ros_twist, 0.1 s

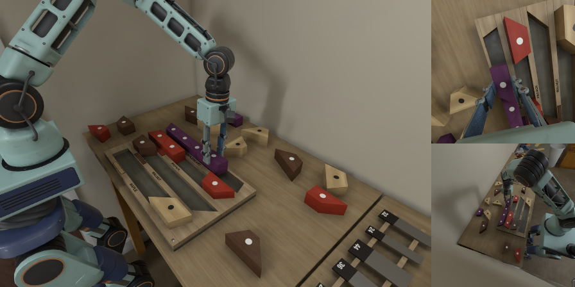R 444 -205 68, -10 1 -100, -100 0 10, 39. Base. Camera 75 -695 537, 50 65 -57, 78 -62 -3

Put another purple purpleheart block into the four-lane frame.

twist: {linear: {x: -0.019, y: 0.008, z: -0.029}, angular: {x: 0.02, y: -0.31, z: 0.00}}
gripper: {position: 0.030}
cmd_vel: {linear: {x: 0.000, y: 0.000}, angular: {z: 0.00}}
